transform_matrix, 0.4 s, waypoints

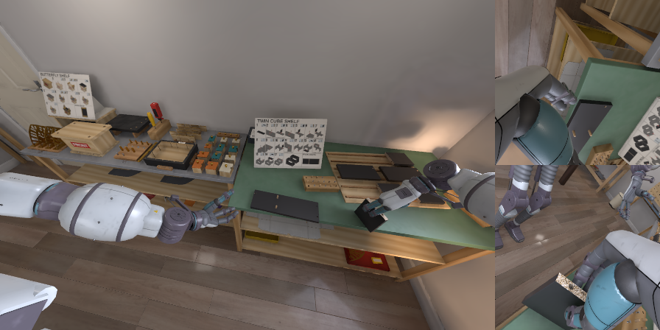R 585 -474 108, 15 8 -99, -40 91 1, 25, tips 22 36 153, 30 80 154, 6 84 154. L 498 145 144, 74 -67 0, 0 0 100, 119, tips 22 13 152, 30 -129 154, 5 -130 154. Base. Camera 131 13 754, 70 12 -71, 17 -99 0
right matrix: -0.903 -0.404 0.148 0.585 -0.396 0.915 0.078 -0.474 -0.167 0.012 -0.986 0.108; gripper: 0.025; thumb: 0.022 0.036 0.153; index: 0.030 0.080 0.154; middle: 0.006 0.084 0.154
left matrix: 0.673 0.002 0.740 0.498 0.740 0.004 -0.673 0.145 -0.004 1.000 0.001 0.144; gripper: 0.119; thumb: 0.022 0.013 0.152; index: 0.030 -0.129 0.154; middle: 0.005 -0.130 0.154
base: 0.000 0.000 0.000

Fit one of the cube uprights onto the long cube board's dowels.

right matrix: -0.903 -0.404 0.149 0.584 -0.397 0.915 0.073 -0.473 -0.166 0.007 -0.986 0.098; gripper: 0.029; thumb: 0.022 0.033 0.153; index: 0.030 0.083 0.154; middle: 0.006 0.083 0.154
left thumb: 0.022 0.014 0.152; middle: 0.006 -0.130 0.155
